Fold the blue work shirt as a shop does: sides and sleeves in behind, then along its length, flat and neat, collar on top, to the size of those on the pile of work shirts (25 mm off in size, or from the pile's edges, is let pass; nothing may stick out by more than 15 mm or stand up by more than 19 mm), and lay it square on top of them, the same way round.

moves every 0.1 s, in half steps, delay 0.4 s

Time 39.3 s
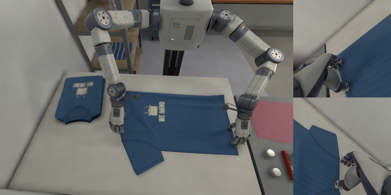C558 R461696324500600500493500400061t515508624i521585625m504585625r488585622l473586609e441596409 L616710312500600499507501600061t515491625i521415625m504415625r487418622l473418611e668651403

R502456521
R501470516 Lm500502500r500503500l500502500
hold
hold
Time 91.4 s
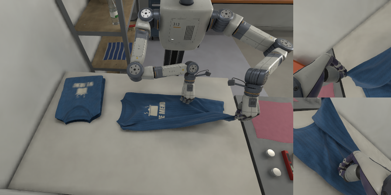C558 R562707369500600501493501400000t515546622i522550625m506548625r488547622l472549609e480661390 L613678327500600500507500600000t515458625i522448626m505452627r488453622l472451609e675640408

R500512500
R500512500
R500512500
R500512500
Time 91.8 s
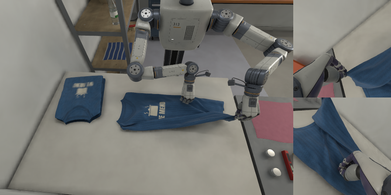C558 R562708369500600500493500400000t513548622i522550625m503548625r488547622l472549609e480662390 L613678327500600500507500600000t515458625i522448626m505452627r488453622l472451609e675640408

R500512502 L500500500
hold
hold
R500512502
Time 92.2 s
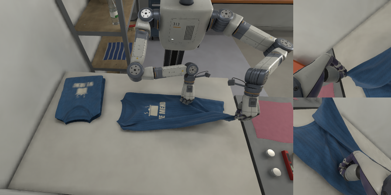C558 R562710369501600500493500400000t513548622i522550625m503547625r488547622l472549609e480663391 L613678327500600500507500600000t515458625i522448626m505452627r488453622l472451609e675640408

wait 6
Lt505462479i497522489m500512493
Lt503469485i497518492m500510494
Lt502477490i498514494m500508495
Lt502481493i498512495m500506496
Lt501485495i497510497m499506497
L503500495t501487496i498509497m500506497
L504500489t501489496i499508497m500505497
L505498487t501491497m501504498
L507498487t501491497i500506498m500504498
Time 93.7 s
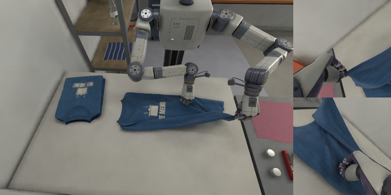C558 R562710369501600500493500400000t513548622i522550625m503547624r488546622l472549609e480663391 L613678327500600500507500600000t515459625i522447626m504451627r488453622l472451609e675640408

L506500489
L504500489t501491497
L504498489
L507498487
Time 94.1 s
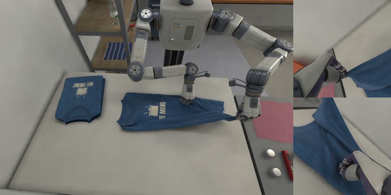C558 R562710369501600500493500400000t513548622i522550625m503547624r488546622l472549609e480663391 L614678325500600500507500600000t515461626i521449626m504451626r488453622l472451609e675640407

L506500489i499504499
L506500489
L504498489t501491498
L505498487
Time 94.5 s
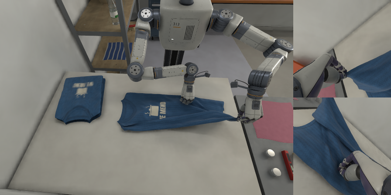C558 R562710369501600500493500400000t513548622i522550625m503547624r488546622l472549609e480663391 L615677323500600500507500600000t515461625i522449626m503452626r488453622l472451609e674640407

L507500487
L506500489
L506500489
L504500489
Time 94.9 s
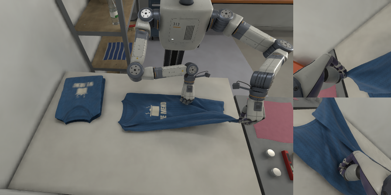C558 R562710369501600500493500400000t513548622i522550625m503547624r488546622l472549609e480663391 L616677321500600500507500600000t515461626i522448626m503451626r488453622l472451609e674640406

L504500491
L503500495
hold
L500500498
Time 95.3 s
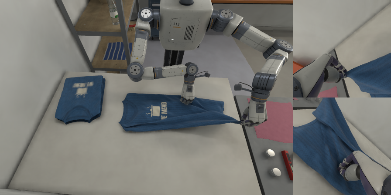C558 R562710369501600500493500400000t513548622i522550625m503547624r488546622l472549609e480663391 L617677318500600500507500600000t515461626i522448626m503451626r488453622l472451609e673640405

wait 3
L500502498
hold
hold
L500502498
L501504494
L500504490
L500504488
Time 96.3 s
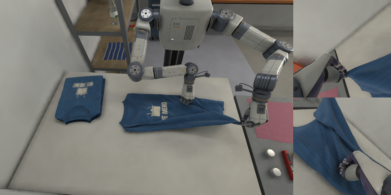C558 R562710369501600500493500400000t513548622i522550625m503547624r488546622l472549609e480663391 L617677317500600500507500600000t515461626i522448626m503451626r488453622l472451609e673640405

L500504488
R500512502 L500506488
L500506488
L500506488
L498504487
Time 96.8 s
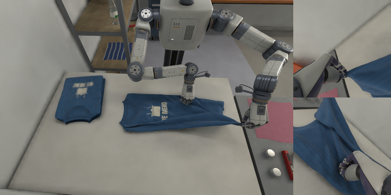C558 R562710369501600500493500400000t513548622i522550625m503547624r488546622l472549609e480663391 L617677316500600500507500600000t515461626i522448626m503451626r488453622l472451609e672641404

L498504487
L500504488
L500504488
L500506488
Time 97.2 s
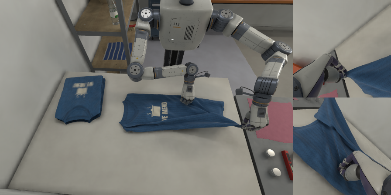C558 R562710369501600500493500400000t513548622i522550625m503547624r488546622l472549609e480663391 L617678314500600500507500600000t515461626i522448626m503451626r488453622l472451609e671641403

L500506488
L498506487
L498504487
L500504488
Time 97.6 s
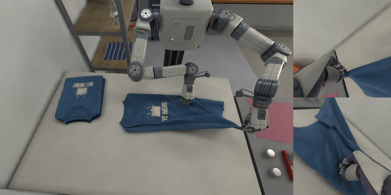C558 R562710369501600500493500400000t513548622i522550625m503547624r488546622l472549609e480663391 L617679311500600500507500600000t515461626i522448626m503451626r488453622l472451609e669642401

L500504488
L500504488
L500504488
L498506487
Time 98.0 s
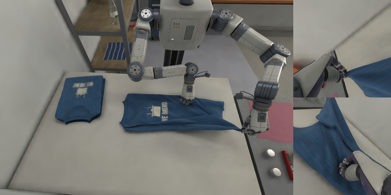C558 R562710369501600500493500400000t513548622i522550625m503547624r488546622l472549609e480663391 L617680308500600500507500600000t515461626i522448626m503451626r488453622l472451609e668642399

L498506487
L500506488
L500504488
L500504488
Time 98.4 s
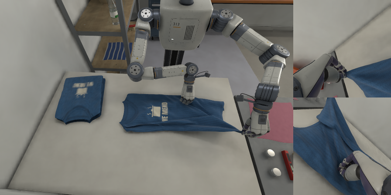C558 R562710369501600500493500400000t513548622i522550625m503547624r488546622l472549609e480663391 L617681306500600500507500600000t515461626i522448626m503451626r488453622l472451609e666642398

L499504485
L498504487
L500504488
L500506488e495496495
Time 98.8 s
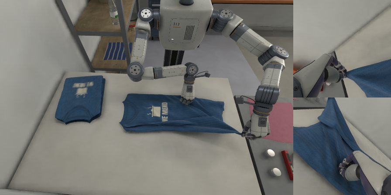C558 R562710369501600500493500400000t513548622i522550625m503547624r488546622l472549609e480663391 L617682304500600500507500600000t515461626i522448626m503451626r488453622l472451609e665643397

L500506488e495496495
L500504488e495496495
L498504487
L500504488
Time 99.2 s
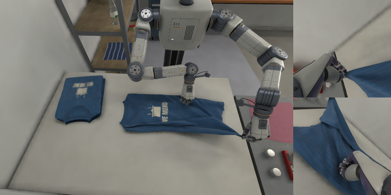C558 R562710369501600500493500400000t513548622i522550625m503547624r488546622l472549609e480663391 L616682302500600500507500600000t515461626i522448626m503451626r488453622l472451609e663643396

L500506488
L500504488
hold
hold
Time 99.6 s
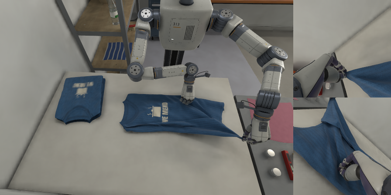C558 R562710369501600500493500400000t513548622i522550625m503547624r488546622l472549609e480663391 L616683299500600500507500600000t515461626i522448626m503451626r488453622l472451609e661642394

hold
hold
hold
hold
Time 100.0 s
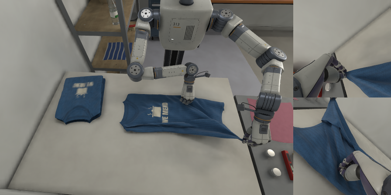C558 R562710369501600500493500400000t513548622i522550625m503547624r488546622l472549609e480663391 L616684297500600500507500600000t515461626i522448626m503451626r488453622l472451609e660643393

hold
L500504498t501488496i499507497
L499506494t502482494i499510496m501506497
L498508489t502478491i498512495m501507496
L498508487
L498508489t502479492
L498508489
L498508489
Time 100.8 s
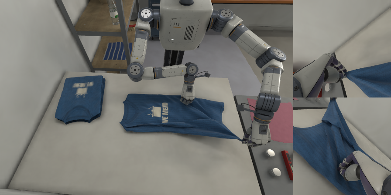C558 R562710369501600500493500400000t513548622i522550625m503547624r488546622l472549609e480663391 L616684297500600500507500600000t515460625i522448626m503451626r488453622l472451609e660643393

L500508490
L500508490
L500508490
L498508489
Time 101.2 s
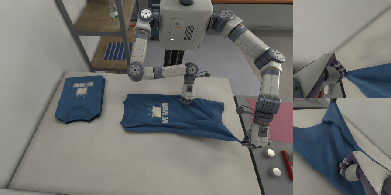C558 R562710369501600500493500400000t513548622i522550625m503547624r488546622l472549609e480663391 L615686294500600500507500600000t514459625i520447626m503451626r488453622l472451609e658644391

L498508489
L498508489
L498508489
L500508490
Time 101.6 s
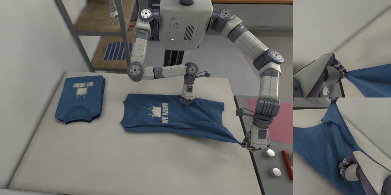C558 R562710369501600500493500400000t513548622i522550625m503547624r488546622l472549609e480663391 L615687293500600500507500600000t514459625i520447626m503451626r488453622l472451609e656644390

L500508490
L498506489
L498506487
L498508487
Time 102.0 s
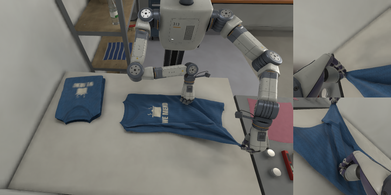C558 R562710369501600500493500400000t513548622i522550625m503547624r488546622l472549609e480663391 L615689291500600500507500600000t514459625i520447626m503451626r488453622l472451609e654644389

L498508489
L498508489
L500508490
L500508490
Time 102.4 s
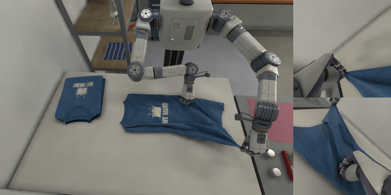C558 R562710369501600500493500400000t513548622i522550625m503547624r488546622l472549609e480663391 L614690289500600500507500600000t514459625i520447626m503451626r488453622l472451609e652645388

L498508489
L498508489
L498508489
L500508488
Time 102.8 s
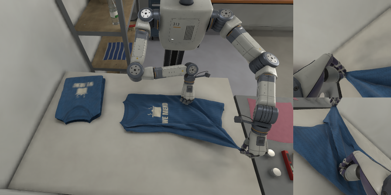C558 R562710369501600500493500400000t513548622i522550625m503547624r488546622l472549609e480663391 L614692287500600500507500600000t514459625i520447626m503451626r488453622l472451609e650645387

L500508488
L498506489
L498506489
L500508488
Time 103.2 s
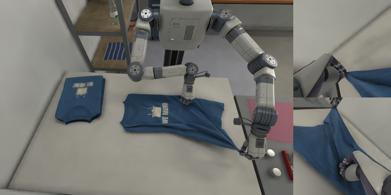C558 R562710369501600500493500400000t513548622i522550625m503547624r488546622l472549609e480663391 L613693285500600500507500600000t514459625i520447626m503451626r488453622l472451609e648646386

L500508488
L498508489
L498508489
L500508488
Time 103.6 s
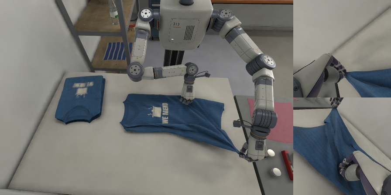C558 R562710369501600500493500400000t513548622i522550625m503547624r488546622l472549609e480663391 L613695283500600500507500600000t514459625i520447626m503451626r488453622l472451609e646646384

L500508488
L498508489
L498508489
hold
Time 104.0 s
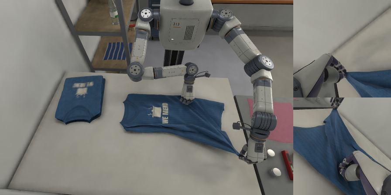C558 R562710369501600500493500400000t513548622i522550625m503547624r488547622l472549609e480663391 L613696281500600500507500600000t514459625i520447626m503451626r488453622l472451609e643647383

hold
L503502496
hold
hold
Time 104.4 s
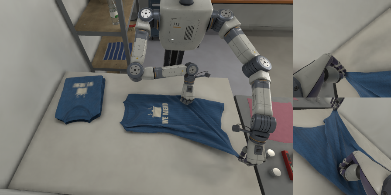C558 R562710368501600500493500400000t513548622i522550625m503547624r488547622l472549609e480663391 L612698279500600500507500600000t514459625i520448626m503451626r488453622l472451609e640647382

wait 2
L501502506t503475490i500515494m501508496
L502502513t505463481i499521490m502511494
L501502515t506458476i497524488m502513492
L501500515m503512493
L499502516
